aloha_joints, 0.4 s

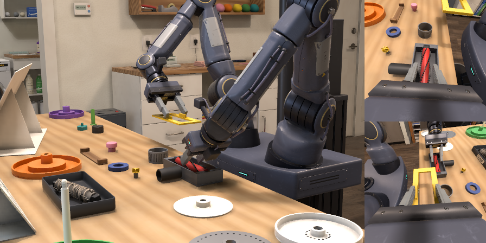R joints 13 4 -1 129 38 63 52, 306 -121 936, 0 81 -58, 100 1 0, 53. L joints 18 26 9 121 38 44 51, 374 99 848, 1 -76 -65, -100 -1 0, 39. Torso joints 421. Base. Camera 1005 1186 1188, -48 -86 -19, -87 49 -1
[0.313, 0.452, 0.159, 2.119, 0.657, 0.773, 0.890, 0.35, 0.227, 0.077, -0.024, 2.249, 0.666, 1.093, 0.915, 0.48, 0.421, 0.000, 0.000, 0.000]

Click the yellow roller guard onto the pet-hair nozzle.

[0.385, 0.325, 0.102, 2.047, 0.585, 1.010, 0.916, 0.71, 0.216, 0.093, -0.015, 2.245, 0.678, 1.074, 0.920, 0.39, 0.421, 0.000, 0.000, 0.000]
